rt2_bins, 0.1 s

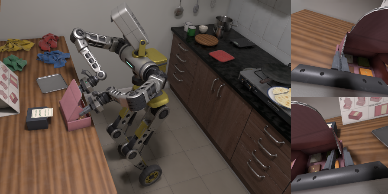R 448 -97 107, 86 -12 -49, -13 -99 0, 24. L 476 95 108, 87 -11 -48, -13 -99 0, 2. Base. Camera 875 1224 1141, -48 -64 -60, -84 54 8

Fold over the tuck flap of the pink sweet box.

0 116 128 138 127 142 132 199 128 128 128 128 128 128 255 128 128 128
